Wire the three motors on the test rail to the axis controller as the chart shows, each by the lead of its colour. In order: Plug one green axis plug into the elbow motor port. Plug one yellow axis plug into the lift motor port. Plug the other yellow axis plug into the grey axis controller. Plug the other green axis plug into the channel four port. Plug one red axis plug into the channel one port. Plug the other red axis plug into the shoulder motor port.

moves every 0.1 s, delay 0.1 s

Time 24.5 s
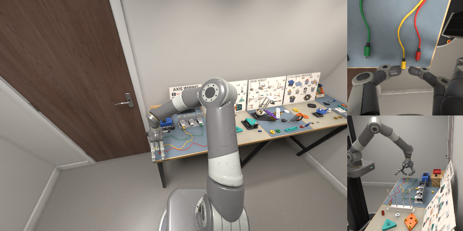C545 R467694361495599489523491403015t500479657i530625657m500518660r470625657e536561334

R501514501
R500508500
R500504500
hold
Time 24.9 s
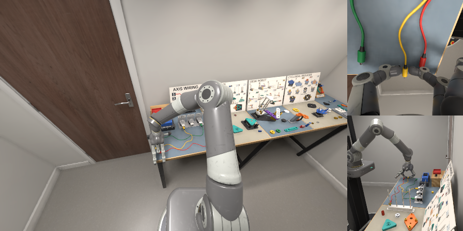C545 R467700361495599491524492403015t500479657i530625657m500518660r470625657e535563336

hold
hold
Rt500505501m500495500
hold
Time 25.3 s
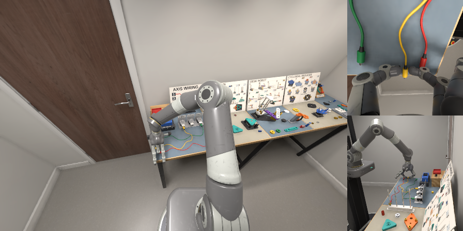C545 R467700361495599491524492403014t500480658i530625657m500517660r470625657e535563336

Rt500505500m500495500
Rt500501500m500498500
Rt500502498i500498502m500495497r500498502
Ri500496503r500495504
